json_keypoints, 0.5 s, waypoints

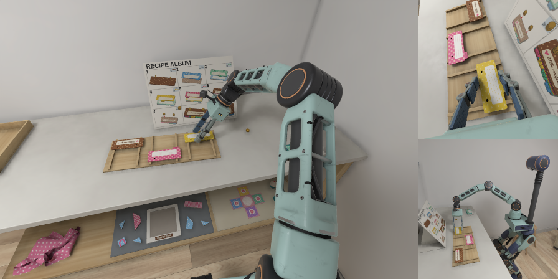R 637 114 36, -4 57 -82, 100 6 0, 55. Base. Camera 3 127 579, 73 -7 -68, -10 -99 0
{"arm": {"points": [641.3, 45.0, 133.8, 599.6, 111.4, 35.5, 674.5, 116.2, 35.7]}, "base": [0.0, 0.0, 0.000]}

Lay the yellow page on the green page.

{"arm": {"points": [641.0, 45.0, 146.7, 602.8, 111.6, 48.4, 671.1, 116.0, 48.5]}}
